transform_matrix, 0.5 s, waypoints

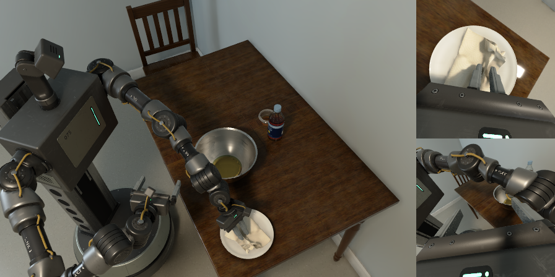R 477 -94 1064, -17 94 -30, 99 17 -2, 110. L 744 -65 788, 46 -20 -87, -41 -91 0, 18. Camera 908 -574 2016, -28 57 -77, 93 35 -9
right matrix: -0.031 0.986 -0.166 0.477 0.303 0.167 0.938 -0.094 0.953 -0.021 -0.304 1.064; gripper: 0.110
left matrix: 0.792 -0.406 0.456 0.744 -0.354 -0.914 -0.200 -0.065 0.498 -0.003 -0.867 0.788; gripper: 0.018

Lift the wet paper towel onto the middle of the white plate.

right matrix: -0.031 0.986 -0.165 0.477 0.303 0.167 0.938 -0.093 0.952 -0.021 -0.304 1.064
left matrix: 0.792 -0.407 0.454 0.733 -0.354 -0.913 -0.200 -0.058 0.497 -0.002 -0.868 0.827
